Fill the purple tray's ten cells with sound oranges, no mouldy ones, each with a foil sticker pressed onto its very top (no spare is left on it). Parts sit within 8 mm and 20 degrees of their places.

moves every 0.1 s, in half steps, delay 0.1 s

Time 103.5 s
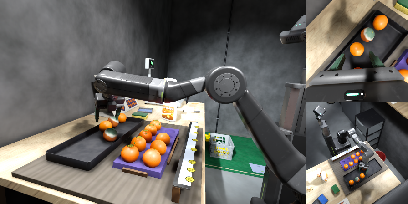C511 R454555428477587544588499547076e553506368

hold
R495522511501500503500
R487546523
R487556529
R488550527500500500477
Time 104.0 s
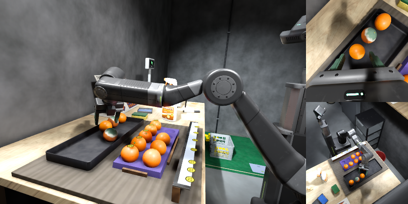C511 R452562431476586544588500547076e552508370

R493532516
R497516507
hold
hold
hold
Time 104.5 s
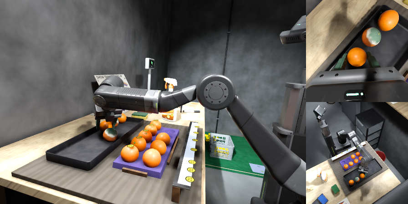C511 R451568435476586544588500547058e549512372

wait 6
R503496497
hold
hold
R501498498
R501494498
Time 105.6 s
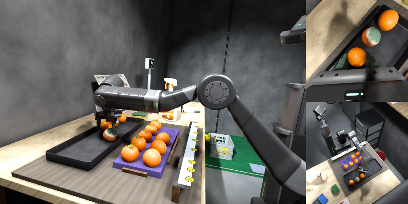C511 R451568434476586544588500547056e549512372

R501470498
R503440497
R515418496
R531414494502502501500
R560436490
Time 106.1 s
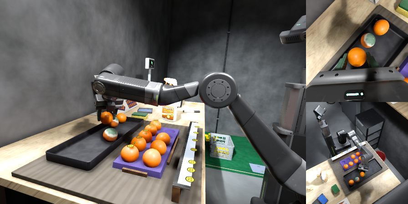C511 R452555434476586544588500547056e550511372

R586468485500504500500
R601488482
R603496481498504499500
R603500481
R603500481501504498500
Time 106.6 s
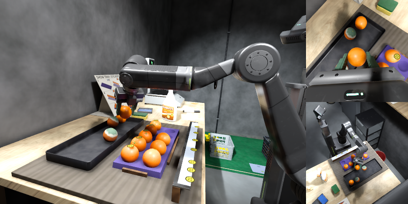C511 R476549430477586545590501544056e571492367

R603498481501506498500
R603498481500506500500
R603498481
R601500480498504499500
R599508481
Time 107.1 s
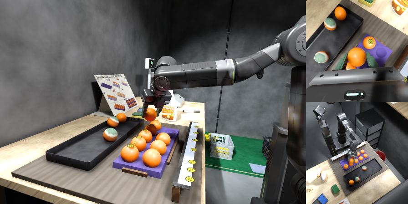C511 R504549425479586546591501540056e596480361

R592520483501502498500
R560534488
R529542494
R510530498
R503508497500502500500
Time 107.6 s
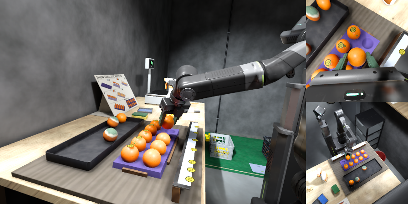C511 R521557422480586547592500539056e611476358

hold
hold
R501516498
R502534501
R502540501
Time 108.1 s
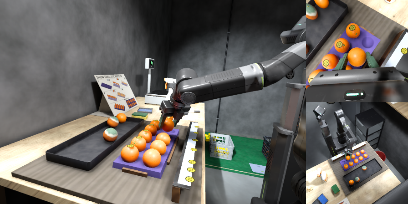C511 R521560422480586547592500538056e610476358

R503536499
R503528497
R501518498500500500514
R501508498
hold
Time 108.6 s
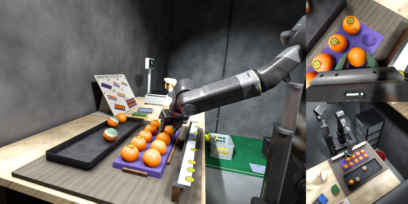C511 R521568422481586547592500538056e606477359

hold
hold
hold
R507476485
R509450476
R497432479
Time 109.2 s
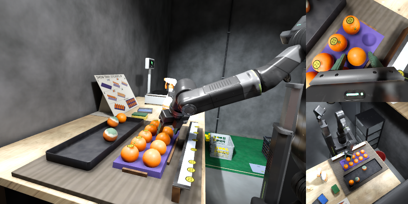C511 R521566422481586547592500538070e608476358

R476432495500500500506
R452454524
R432480548
R424494560
R423498562500498500500
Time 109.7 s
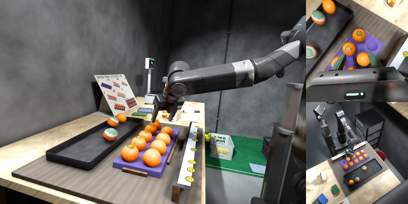C511 R512553424481586546592500538070e603477360

R425498563
R426498561
R426498561
R425496563
R425496563
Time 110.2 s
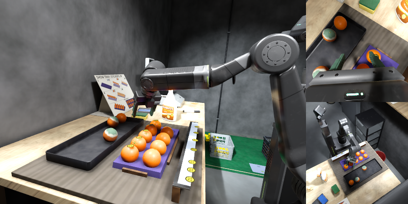C511 R491552442481587546592500539076e581487370

R426498561
R426500561
R429504558
R444510545
R462514531
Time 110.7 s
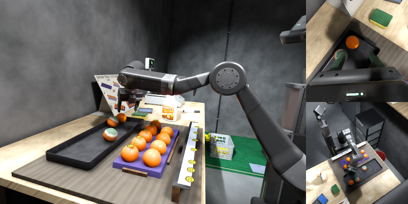C511 R470553459481587546592500539076e559505382

R482508516
hold
hold
hold
hold
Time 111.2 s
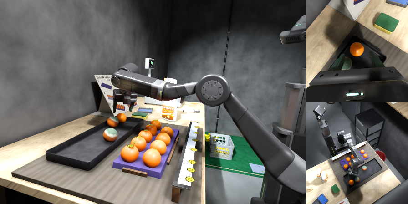C511 R465555463480587546592500539076e553512386

hold
R498514504504500502500
R492530512510500502500
R489540519510502502500
R490544522507502503500
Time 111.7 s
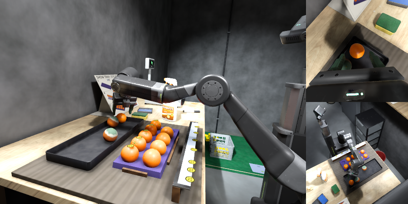C511 R464560465480584550592499539076e553512386

R493538521
R495526515502498501477
R496516509
R498508504500500500500
hold
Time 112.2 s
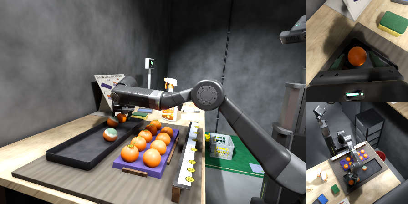C511 R462568470479583552592499539076e551517388

R503498499
hold
hold
hold
hold
R501468498
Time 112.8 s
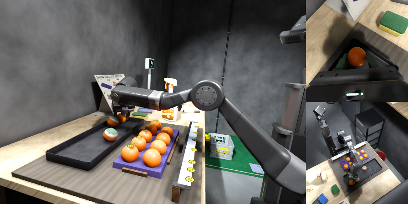C511 R462568470479583552592499539056e550517389

R502438496
R513416491
R527414484
R555436472498500499500
R579470461
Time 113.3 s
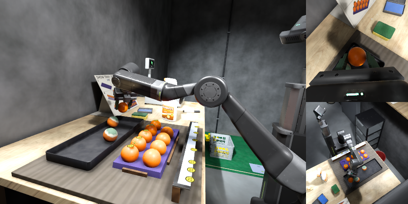C511 R466551468479583552592500539056e553514387

R593486455498500499500
R596494454496500498500
R594498453
R594500453496502498500
R594498453496500498500
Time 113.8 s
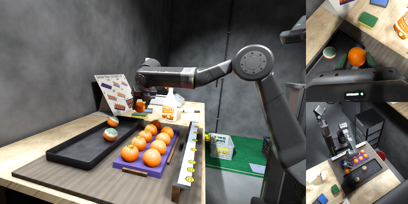C511 R490549457479584550592500539056e576491377

R595498456496500498500
R595498456496500498500
R593500455496500498500
R591508454
R583518459497502497500
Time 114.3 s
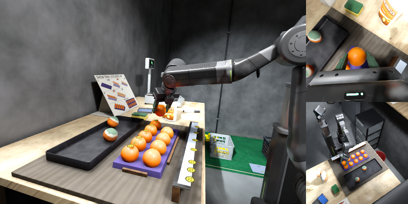C511 R516549445480586547592500539056e599479367

R557532471
R528542487498500499500
R509530495
hold
hold
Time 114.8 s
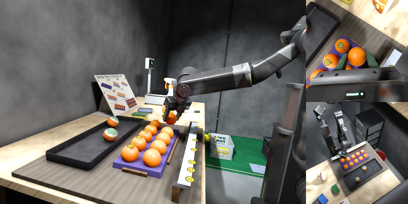C511 R526557440481587546592500539056e608476362

hold
R503516499
R503534499
R503542499
R503538499
R502530496
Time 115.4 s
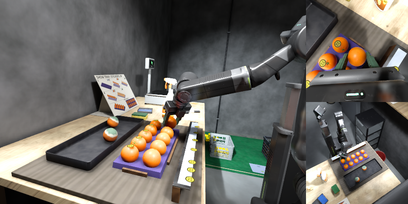C511 R526563440481587546592500539056e606477363

R502520496500500500514
hold
hold
R501498498
hold
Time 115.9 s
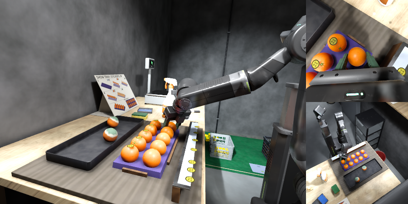C511 R527568440481587546592500539057e605477364

hold
hold
hold
R507470484
R514442469499500502460
R525430461495506511460
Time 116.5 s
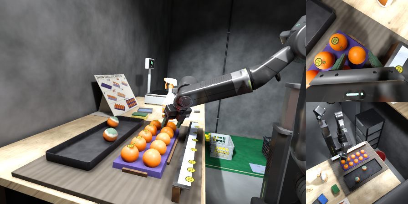C511 R527564438481587546592500539070e606477363

R532436464486512520460
R543452478481514527500
R547472493480514528470
R548486500480516528500
R547492502480516528500
